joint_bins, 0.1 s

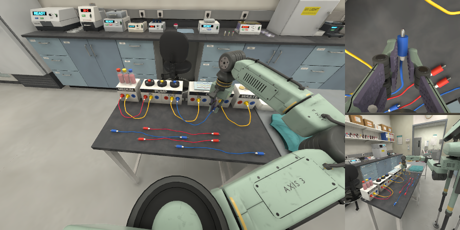R joints 72 104 -82 100 105 -95 70, 692 -174 83, -1 0 -100, -65 -76 0, 12. Torso joints 580. Base. Head 5 47. Camera 235 7 509, 68 6 -73, 9 -100 0

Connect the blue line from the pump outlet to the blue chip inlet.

123 127 128 124 127 128 114 1 128 128 128 128 128 128
